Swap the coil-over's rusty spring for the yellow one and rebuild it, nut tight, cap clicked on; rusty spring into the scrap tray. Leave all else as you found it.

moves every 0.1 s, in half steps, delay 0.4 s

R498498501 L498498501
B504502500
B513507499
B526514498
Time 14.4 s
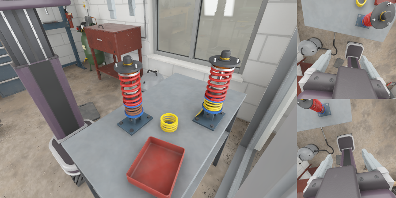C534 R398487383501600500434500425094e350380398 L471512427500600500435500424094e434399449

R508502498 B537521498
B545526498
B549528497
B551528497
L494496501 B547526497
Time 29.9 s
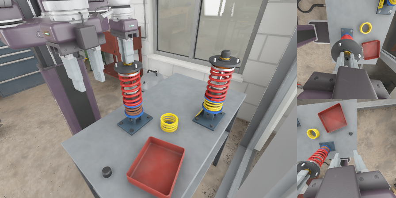C534 R464535325500600500440500420043e419436359 L478541377500600500578500437018e457431417

L500498504500440500500
hold
hold
hold
hold
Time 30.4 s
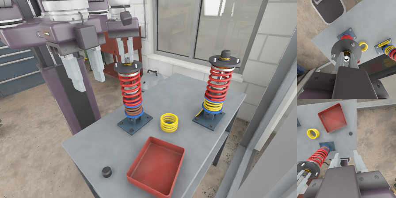C534 R464535325500600500440500420043e419436359 L478541377500600500597500524018e457431417

R500498504
R503496505
hold
R500498504
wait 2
Re502504499 L500498504500526500510e506496494
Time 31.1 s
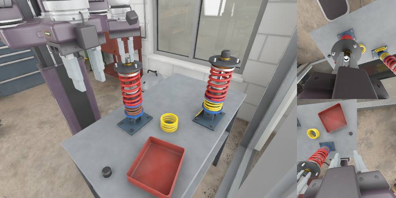C534 R464534325500600500440500420043e419436359 L478541377500600500596500528018e457430417

L500498504500554500500
L499498503500580500500
L497498502500600500500
L497498502500608500500
L498498501500610500500
L499498503500610500500
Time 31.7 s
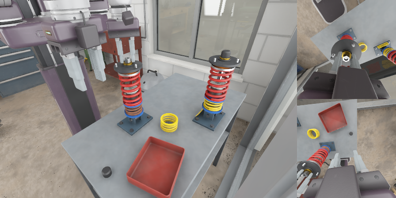C534 R464534325500600500440500420043e419436359 L479541377500600500600500509028e458430416

L499498503498610501500
L499498503498608501500
L499498503500608500500
L498498501500608500500
L498500501500608500500
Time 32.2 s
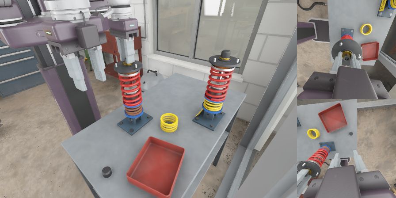C534 R464534325500600500440500420043e419436359 L478541377500600500560500420028e457430416

L498500501500610500500
L499498503499610498500
L499498503499608498500
L498498501500608500500
L498498501500610500500
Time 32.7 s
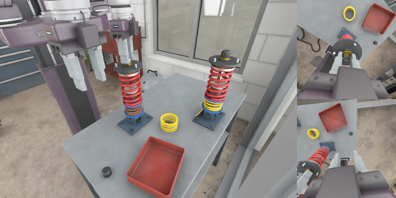C534 R464534325500600500440500420043e419436359 L478541377500600500462500407028e458430416

L501498502500608500500
L501498502500610500500
L499498503500610500500
L498498504500608500500
L498498501499608498500
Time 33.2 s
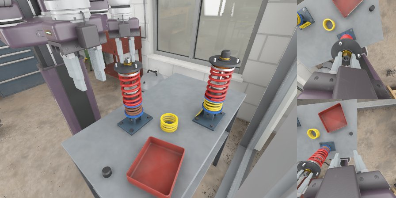C534 R464534325500600500440500420043e419436359 L478541377500600500400500496028e457430416

L498498501499608498500
L499498503500610500500
L499498503500610500500
L499500503500598500472
L498500501500538500500
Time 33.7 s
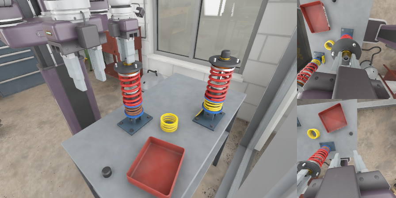C534 R464534325500600500440500420043e419436359 L478541377500600500438500579028e457430416

L498498504500470500500
L498498504500424500500
L498498504500400500500
L498498504500392500500
L498498504500390500500
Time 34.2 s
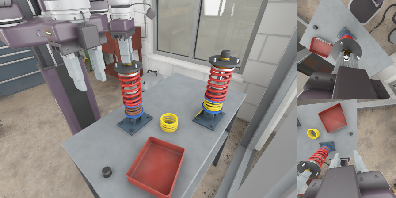C534 R464534325500600500440500420043e419436359 L479541376500600500511500599018e457430416

L498498504500390500500
L498498504500392500500
L498498504500390500500
L498498504500390500500
L498498504498392501500
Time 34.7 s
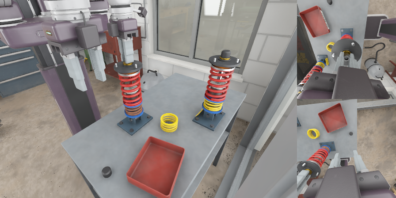C534 R464534325500600500440500420043e419436359 L479541377501600500432500573018e457430416

L498498504498392501500
L499498503501390502500
L499498503501390502500
L499498503500390500500
L499498503500390500500
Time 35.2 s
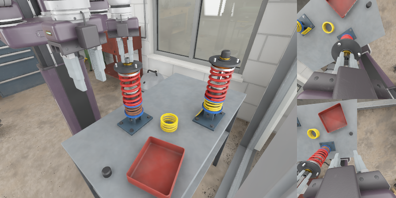C534 R464534325500600500440500420043e419436359 L478541377500600500405500468018e457430417

L500498504500390500500
L500498504500392500500
L500498504500390500500
L500498504500390500500
L499498505500390500500
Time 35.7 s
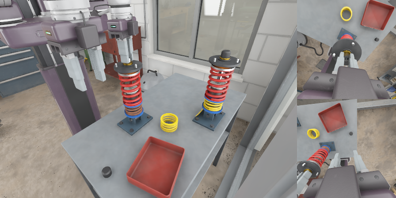C534 R464534325500600500440500420043e419436359 L478541377500600500470500405018e457430417

L499498505500392500500
L499498505500392500500
L499498505500390500500
L499498505500390500500
L499498505500398500500
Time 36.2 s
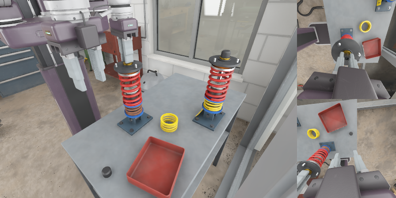C534 R464534325500600500440500420043e419436359 L478541376500600500567500426018e457430417

L499498505500438500500
L499498505500478500500
hold
hold
L499498505500526500510
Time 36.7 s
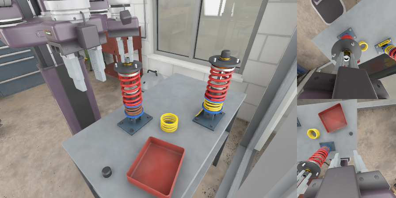C534 R464534325500600500440500420043e419436359 L478541376500600500598500518018e457430417

L498498504500556500500
L499498503500582500500
L500498500500600500500
L500500500500608500500
L500498500500608500500
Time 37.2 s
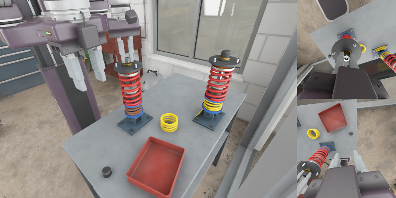C534 R464534325500600500440500420043e419436359 L478541376500600500598500521018e457430417

L498498501500608500500
L498498501498610501500
L499498503498610501500
L499498503499610498500
L499498503499608498500
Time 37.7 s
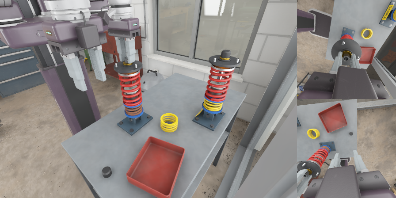C534 R464534325500600500440500420043e419436359 L479541376500600500576500435028e457431417

L498498501500608500500
L498498501500610500500
L499500503500608500500
L499500503500608500500
L499498503500610500500
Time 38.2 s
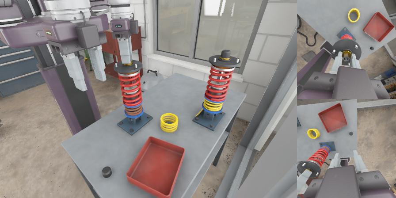C534 R464534325500600500440500420043e419436359 L478541376500600500482500402028e457430417

L499498503500610500500
L498498501500608500500
L498498501499610498500
L499498503499610498500
L498498504500610500500
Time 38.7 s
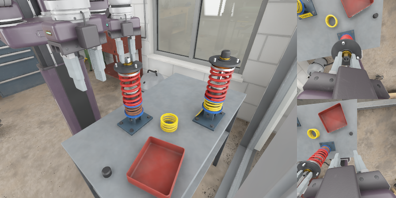C534 R464534325500600500440500420043e419436359 L479541376500600500403500476028e457431417

L498498501500608500500
L498500501499608498500
L499500503499610498500
L499498503500610500500
L499498503500598500472
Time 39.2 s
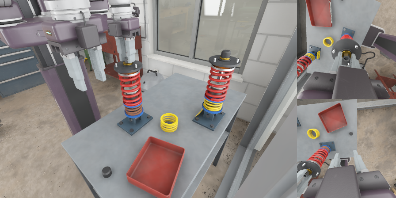C534 R464534325500600500440500420043e419436359 L478541377500600500423500564028e457431417

L498498501500538500500
L498498501500470500500
L498498501500424500500
L498498501500400500500
L498498501500392500500
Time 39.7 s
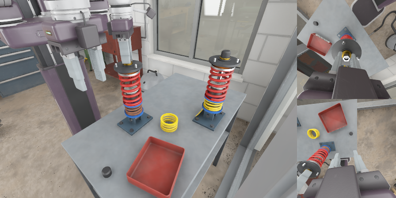C534 R464534325500600500440500420043e419436359 L478541376500600500514500599023e457431417

L498498501500390500500
L498498501500390500500
L498498501500390500500
L498498501500390500500
L498498501500392500500
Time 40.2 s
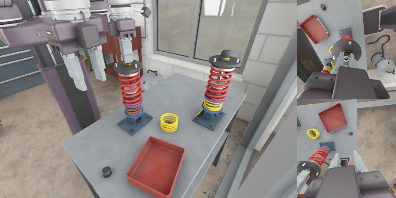C534 R464534325500600500440500420043e419436359 L478541377500600500449500586018e457431417

L498498501500390500500
L498498501500390500500
L498498501500390500500
L498498501500390500500
L498498501500392500500
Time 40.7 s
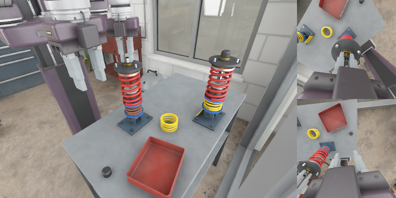C534 R464534325500600500440500420043e419436359 L478541376500600500400500499018e457431417

L498498501500392500500
L498498501500392500500
L498498501500390500500
L498498501500390500500
L498498501500392500500
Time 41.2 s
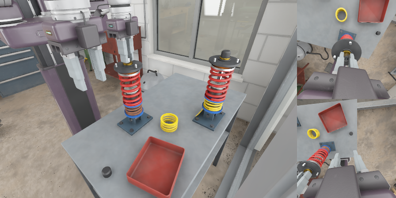C534 R464534325500600500440500420043e419436359 L478541376500600500460500408018e457431417

L498498501500390500500
L498498501500390500500
L498498501500390500500
L498498501500392500500
L498498501500392500500
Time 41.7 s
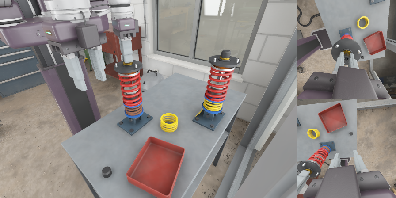C534 R464534325500600500440500420043e419436359 L478541377500600500559500419018e457431417

L498498501500398500500
L498498501500436500500
L498498501500478500500
hold
hold
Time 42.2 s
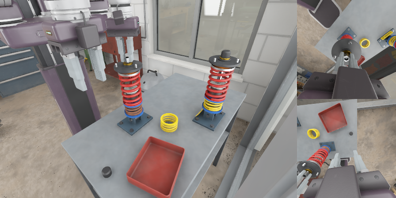C534 R464534325500600500440500420043e419436359 L478541377500600500600500500018e457431417

L498498501498526501510
L499498503498554501500
L499498503500580500500
L498498504500600500500
L498498504500608500500
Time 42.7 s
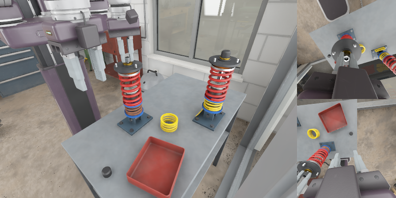C534 R464534325500600500440500420043e419436359 L478541377500600500596500528018e457431417

L499498503500608500500
L498498501500608500500
L498500501500608500500
L499500503500610500500
L499498503500610500500
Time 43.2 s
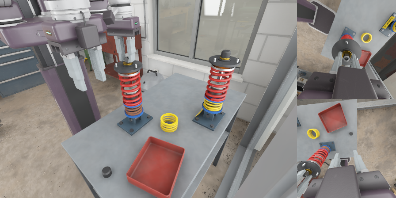C534 R464534325500600500440500420043e419436359 L478540377500600500588500452028e457431418

L499498503498608501500
L499498503498608501500
L499498503500610500500
L498498501500610500500
L498498501500610500500
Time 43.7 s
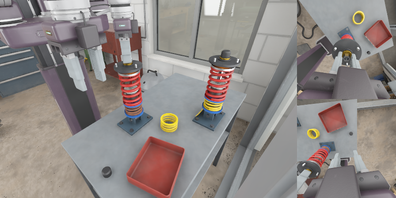C534 R464534325500600500440500420043e419436359 L478541377500600500503500400028e457431417

L499498503499610498500
L499500503499608498500
Re502504499 L498500501500608500500e502498492
L498498501500610500500
L498498501500610500500
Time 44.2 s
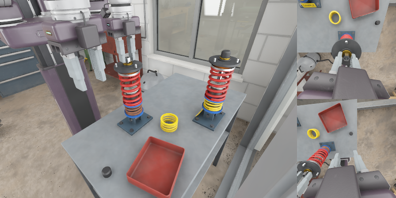C534 R464534325500600500440500420043e419436359 L478540377500600500415500448028e457431418

L498498504499610498500
L499498503499610498500
L499498503500608500500
L499498503500610500500
L499498503500608500500
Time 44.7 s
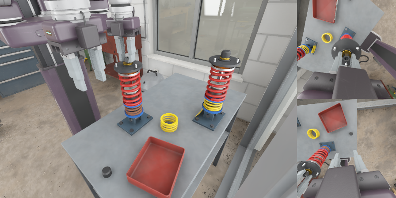C534 R464534325500600500440500420043e419437359 L478541377500600500412500547028e457430417

L498498501500596500472
L498498501500538500500
L498498504500470500500
L498498504500424500500
L498498504500400500500
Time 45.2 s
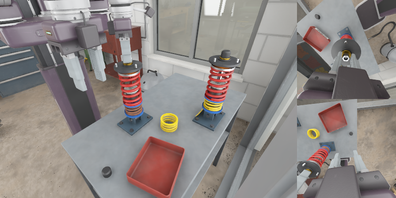C534 R464534325500600500440500420043e419436359 L478540377500600501505499600026e457430417

L498498504500390500500
L498498504500390500500
L498498504500390500500
L498498504500392500500
L498498504500392500500
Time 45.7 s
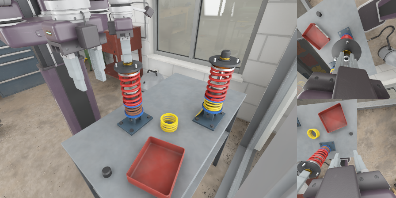C534 R464534325500600500440500420043e419436359 L478540377500600500468500595018e457430417

L498498504500390500500
L498498504501390502500
L498498504501390502500
L498498504500390500500
L498498504500390500500
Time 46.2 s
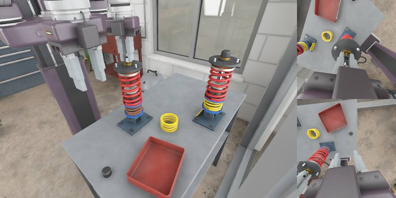C534 R464534325500600500440500420043e419436359 L478540377500600500402500520018e457430417

L498498504501392502500
L498498504501390502500
L498498504500390500500
L498498504500392500500
L498498504500392500500
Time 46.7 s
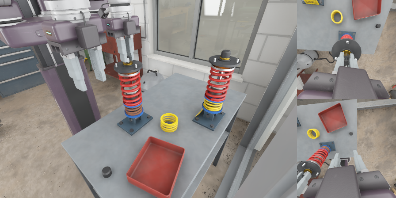C534 R464534325500600500440500420043e419436359 L478540377500600500434500425018e457430417

L498498504500390500500
L498498504500390500500
L498498504500390500500
L498498504500390500500
L498498504500390500500
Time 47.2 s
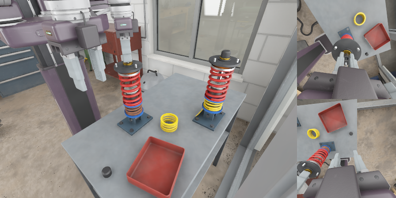C534 R464534325500600500440500420043e419436359 L478540377500600500531500405018e457430417

L498498504500392500500
L498498504500400500500
L498498504500436500500
hold
hold
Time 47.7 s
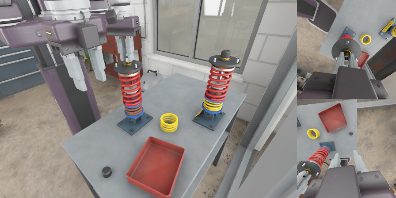C534 R464534325500600500440500420043e419436359 L478540376500600500599500490018e457430417

L498498504500500500500
L498498504500504500510
L498498504500526500500
L499498503500552500500
L501500502500580500500
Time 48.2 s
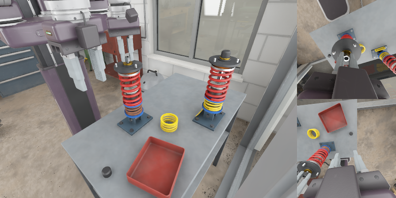C534 R464534325500600500440500420043e419436359 L478540376500600500596500528018e457430417

L500500500500600500500
L500498500498606501500
L498498501498610501500
L499498503500610500500
L499498503499608498500
